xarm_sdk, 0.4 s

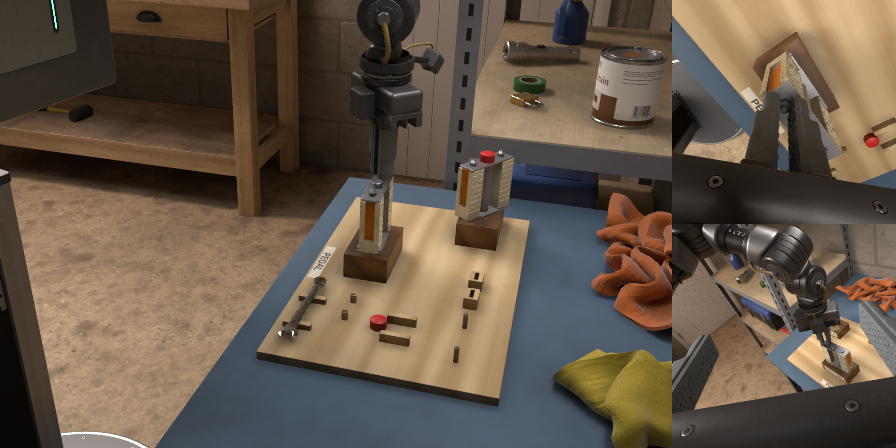R 399 -36 497, 36 90 -23, 91 -40 -15, 110. L 536 245 145, -1 0 -100, 84 -55 -1, 9. Base. Camera 963 -623 558, -44 77 -46, 87 50 1
right.set_servo_cartesian([398.5, -36.2, 496.7, -147.8, -74.1, 35.0])
right.set_gripper_position(850)
left.set_servo_cartesian([536.2, 245.0, 145.1, -179.6, 0.2, 56.8])
left.set_gripper_position(68)
base.move(0.0, 0.0, 0.0)

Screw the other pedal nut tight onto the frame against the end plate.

right.set_servo_cartesian([398.5, -36.0, 496.7, -147.8, -74.2, 35.1])
left.set_servo_cartesian([536.3, 245.0, 144.9, -179.8, -0.1, 1.1])
left.set_gripper_position(0)
